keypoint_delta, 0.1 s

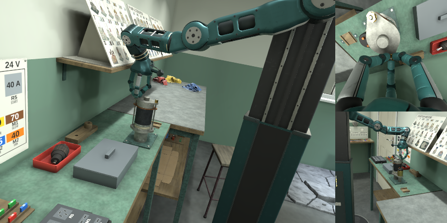R -90 246 931, -6 100 2, -87 -5 -48, 7, tips 0 -11 151, 10 6 152, -10 6 152. Base. Camera 462, 6 31 95, 98 -18 0

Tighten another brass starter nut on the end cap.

R500498500494500496507501501t500507496i490494494m511494494 B500500500
